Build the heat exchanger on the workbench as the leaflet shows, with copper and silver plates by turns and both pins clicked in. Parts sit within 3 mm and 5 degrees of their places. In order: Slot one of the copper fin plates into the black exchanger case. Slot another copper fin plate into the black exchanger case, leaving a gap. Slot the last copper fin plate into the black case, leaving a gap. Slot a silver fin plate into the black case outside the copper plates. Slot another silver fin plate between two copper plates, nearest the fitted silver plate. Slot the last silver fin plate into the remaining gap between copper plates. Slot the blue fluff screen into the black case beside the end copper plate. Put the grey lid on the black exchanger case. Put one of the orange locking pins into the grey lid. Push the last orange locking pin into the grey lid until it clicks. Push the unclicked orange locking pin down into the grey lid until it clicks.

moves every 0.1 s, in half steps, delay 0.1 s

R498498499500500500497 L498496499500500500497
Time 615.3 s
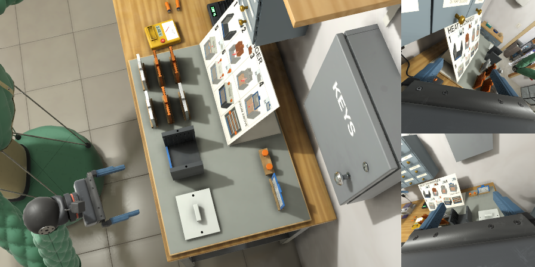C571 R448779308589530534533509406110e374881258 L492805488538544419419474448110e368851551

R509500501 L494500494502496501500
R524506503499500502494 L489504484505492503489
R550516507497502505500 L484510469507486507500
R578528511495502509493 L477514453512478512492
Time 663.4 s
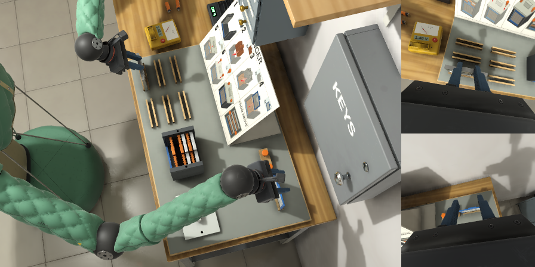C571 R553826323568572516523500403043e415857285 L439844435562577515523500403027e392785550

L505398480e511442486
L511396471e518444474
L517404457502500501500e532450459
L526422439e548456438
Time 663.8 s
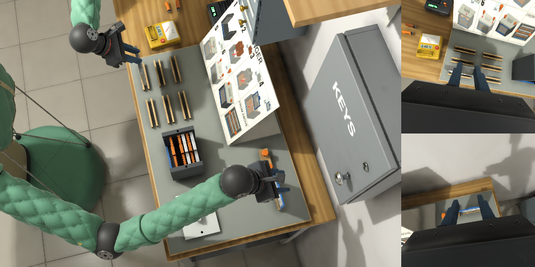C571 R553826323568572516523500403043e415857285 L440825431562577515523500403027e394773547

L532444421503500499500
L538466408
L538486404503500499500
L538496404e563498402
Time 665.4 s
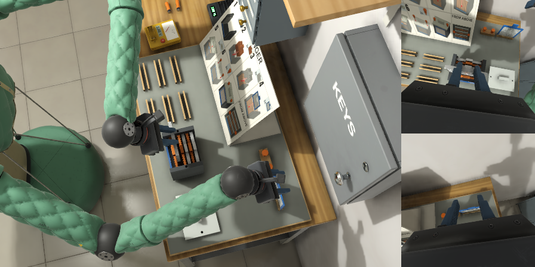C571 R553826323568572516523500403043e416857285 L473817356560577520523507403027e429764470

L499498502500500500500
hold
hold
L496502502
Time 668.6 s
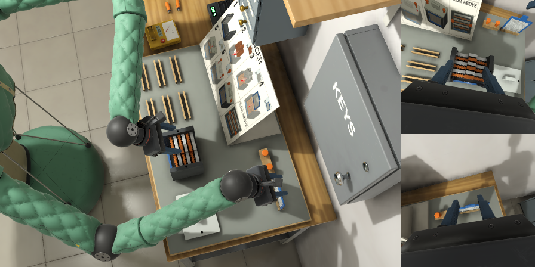C571 R553839323568572516523500403043e411863285 L471831362562577514523500403069e429774479

L470492602
L470496602
L470498599
L470500599e462508592
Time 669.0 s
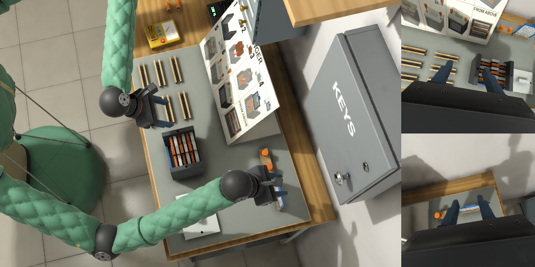C571 R553839323568572516523500403043e411863285 L466829383562577514522500403069e423772500

L468500602e456506595
L468500602e451508594
L470502602e447512594
L472502598e444508587
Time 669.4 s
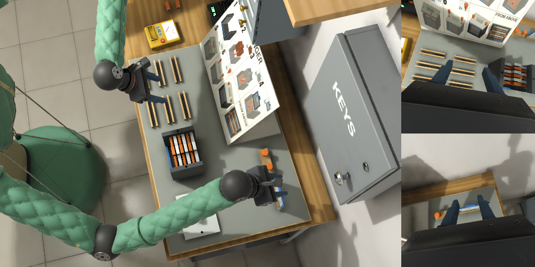C571 R553839323568572516523500403043e411863285 L459829404562577514522500403069e414772521

L473504594
L478502571
L483500546
L491500523
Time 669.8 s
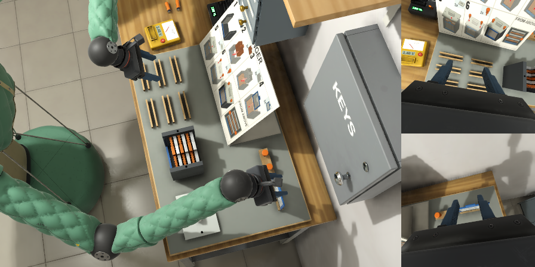C571 R553838323568572516523500403043e411863285 L454830423562577514523500403069e402773538

hold
hold
L498496499
hold
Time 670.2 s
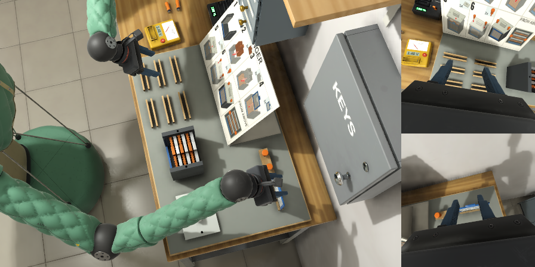C571 R553839323568572516523500403043e411863285 L454830426561578514523500403069e400774541

hold
hold
R497494501
hold
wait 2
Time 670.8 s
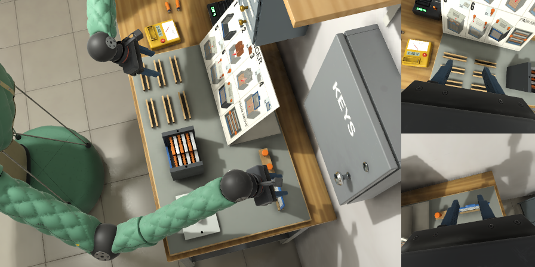C571 R553838323568572516523500403043e411863285 L454830426562578515523500403069e400773541

R497514501
R497532501
R497538501
R497534501
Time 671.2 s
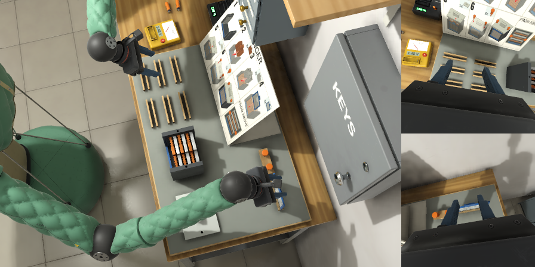C571 R553843323568572516523500403043e410864284 L454830426562578514523500403069e400773541

R497518501
hold
hold
R497496501499500502477
hold
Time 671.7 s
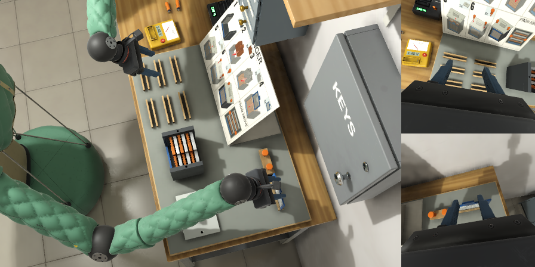C571 R553847323568572516523500403043e408866284 L454830426562578515523500403069e400773541

hold
hold
R499494502
R499478502
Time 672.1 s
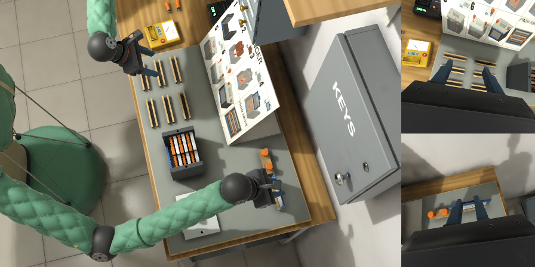C571 R553847323567572516523500403027e409866284 L454830426562578515523500403069e400773541

R496454502e518484516
R488422504
R480400509
R468390513498500499500
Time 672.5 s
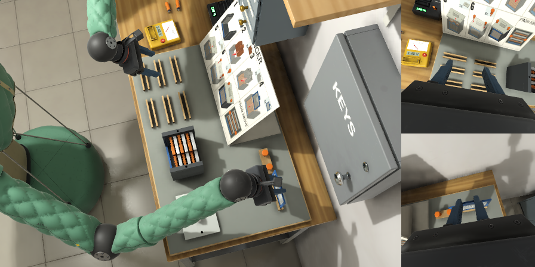C571 R552833324567572516523500403027e412861284 L454830426561578515523500403069e400773541

R455396517e524470507
R437412522e512484500
R418432530498500499500e497480467
R401460535e482494456
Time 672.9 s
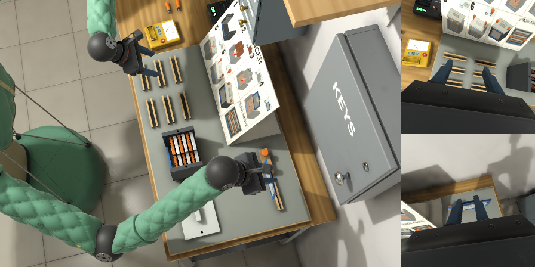C571 R541816328568572515523499403027e415857283 L454830426561578514523500403069e400773541

R394482535497500501500e474500451
R390498541e469504451
R393496537e471504459
R390498541497498501500e471494452
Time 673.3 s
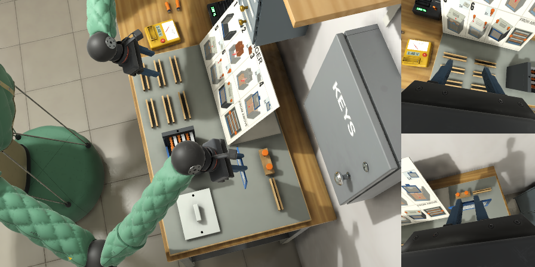C571 R520812335568572514522497403027e409856271 L453830426562577514523500403069e400773541

R389500542e474490451
R391498539e479476447
R389500539499500502500e482478456
R391498539497500501500e485468456
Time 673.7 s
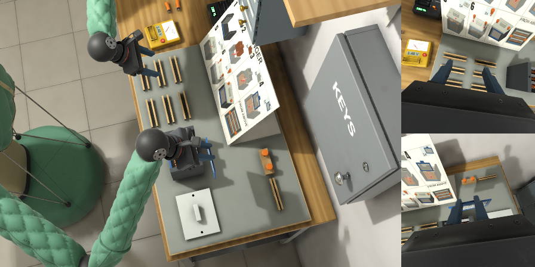C571 R497813343569572512522495403027e402853260 L454830426561578514523500403069e400774541

R390500541e489458453
R393508540e489462460
R400516537497498501500e492472471
R420516531e494470475
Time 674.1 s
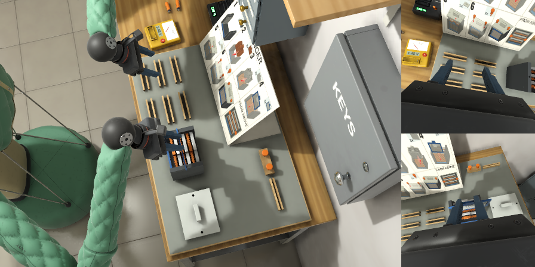C571 R474814352569572511522494403027e399845250 L454830426562577515523500403069e400774541

R447514521e498484485
R472508511
hold
hold
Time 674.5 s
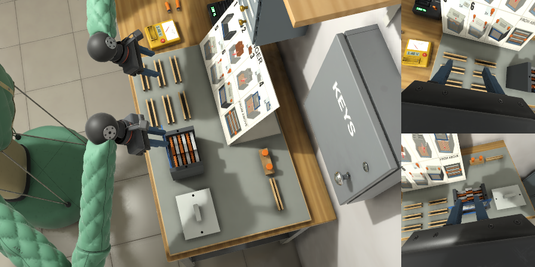C571 R465817355569572511523493403027e398841246 L454830426561578515523500403069e400774541

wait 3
R498498503
hold
R498498503
hold
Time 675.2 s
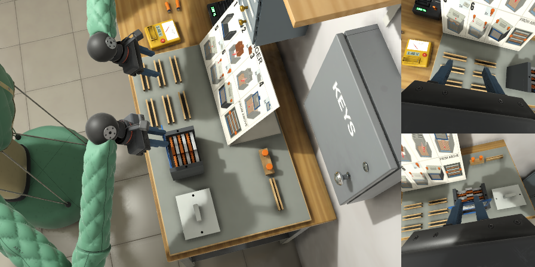C571 R465817355569572511523493403027e398841246 L454830426561578515523500403069e400774541

hold
R496496502
R496500502
R496506500
R494512501
R494514506
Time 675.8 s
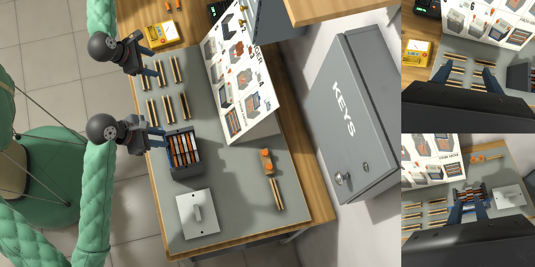C571 R465818355569572511523493403027e397842245 L454830426561578515523500403069e400774541

R497516505503500499500
R501524498508500502500
R502536497509498505500
R501534494508500502500
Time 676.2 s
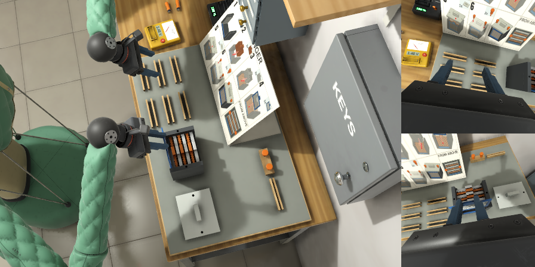C571 R465824354568572514523497403027e393845243 L454830426561578515523500403069e400774541

R498544496
R496562500503500499500
R496572500
R497570501
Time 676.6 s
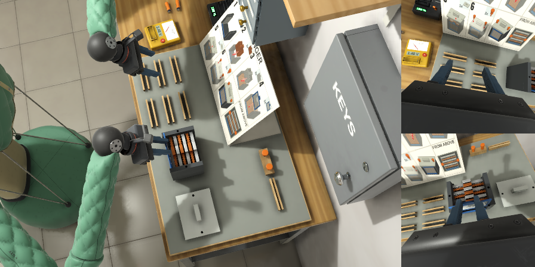C571 R465835354568572516523500403027e387849240 L454830426562577514523500403069e400774541

R498556503
R498536503
R496514502
hold
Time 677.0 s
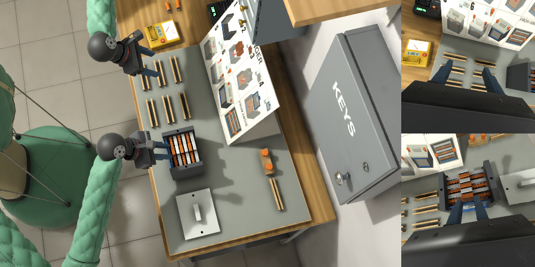C571 R465845354568572516523500403027e381853239 L454830426561578515523500403069e400774541

hold
R497498501499500502515
R497496501
hold
